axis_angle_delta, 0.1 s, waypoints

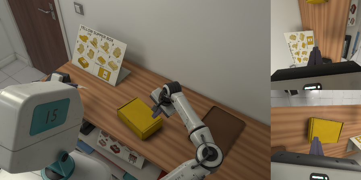R 560 -163 118, 15 27 -95, 45 84 31, 0. L 549 278 166, 78 -9 -61, -61 7 -79, 0. Base. Camera -162 -347 1064, 64 26 -72, 37 -93 0

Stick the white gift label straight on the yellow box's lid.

right position: 0.1 0.0 -0.1; rotation: 0.10 0.26 -0.96 0.5
left position: 0.7 -8.3 0.1; rotation: 0.01 0.00 -1.00 5.0; gripper: 0.0
base: 0.0 0.0 0.0
